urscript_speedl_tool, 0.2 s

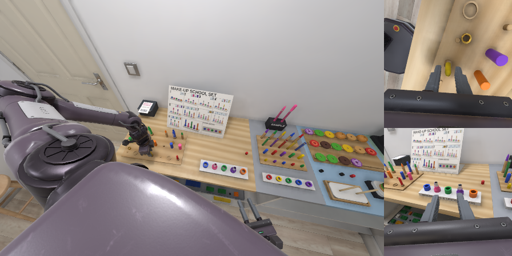R 225 626 76, -17 22 96, 99 0 17, 33. L -256 712 353, 1 100 -1, -12 1 99, 26. Base. Head 34 53. Camera 770, 0 80 60, 100 0 0

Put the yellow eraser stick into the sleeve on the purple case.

speedl(in_tool([0.000, -0.001, -0.001, 0.00, 0.00, 0.00]), a=5) # right
rq_move(177) # right
speedl(in_tool([0.000, 0.000, 0.000, 0.00, 0.00, 0.00]), a=5) # left
rq_move(255) # left
set_base([0.000, 0.000, 0.00])
set_head([0.00, 0.00])
